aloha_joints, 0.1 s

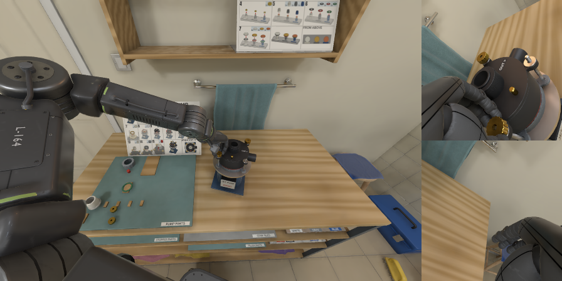R joints 27 105 -4 120 97 -71 29, 419 -383 383, 0 0 -100, 100 0 0, 81, tips 13 -10 103, 18 89 104, 3 90 105, -11 90 102, -24 88 86. L joints 121 45 -125 123 71 -45 58, 482 110 226, -2 2 -100, -88 48 3, 17, tips 14 -25 104, 19 -55 105, 5 -54 104, -8 -34 48, -18 -34 44. Torso joints 718. Base. Head 18 42. Camera 132 26 615, 71 23 -67, 31 -95 0
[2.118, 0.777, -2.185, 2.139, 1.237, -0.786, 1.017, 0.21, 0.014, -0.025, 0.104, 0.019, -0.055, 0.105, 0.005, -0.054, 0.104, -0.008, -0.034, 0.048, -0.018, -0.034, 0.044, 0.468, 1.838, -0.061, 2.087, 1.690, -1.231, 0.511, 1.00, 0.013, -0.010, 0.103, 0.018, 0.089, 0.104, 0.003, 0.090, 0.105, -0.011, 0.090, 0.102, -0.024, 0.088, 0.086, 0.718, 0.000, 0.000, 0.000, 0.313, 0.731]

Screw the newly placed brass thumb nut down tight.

[1.993, 0.861, -2.071, 1.977, 1.812, -0.672, -0.093, 0.02, 0.015, -0.046, 0.097, 0.018, -0.043, 0.101, 0.005, -0.046, 0.101, -0.009, -0.035, 0.047, -0.018, -0.034, 0.043, 0.466, 1.840, -0.054, 2.085, 1.694, -1.235, 0.510, 1.00, 0.013, -0.010, 0.103, 0.018, 0.089, 0.104, 0.003, 0.090, 0.105, -0.011, 0.090, 0.102, -0.024, 0.088, 0.086, 0.716, 0.000, 0.000, 0.000, 0.313, 0.731]
